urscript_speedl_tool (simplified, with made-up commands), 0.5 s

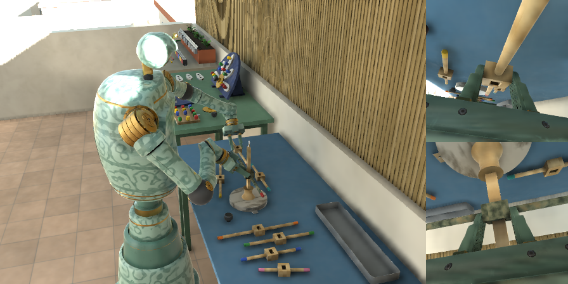R 114 904 1553, 74 65 18, -24 1 97, 39. L 100 992 1966, 15 77 -61, 97 0 24, 39. Base. Camera 1058, -1 44 90, 100 3 0

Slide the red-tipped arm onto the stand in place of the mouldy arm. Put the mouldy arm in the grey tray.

right: speedl(in_tool([-0.183, 0.000, -0.154, 0.00, 0.00, 0.00]), a=5)
right: rq_move(187)
left: speedl(in_tool([-0.207, -0.013, -0.008, -0.01, 0.00, 0.00]), a=5)
left: rq_move(187)
set_base([0.000, 0.000, 0.000])
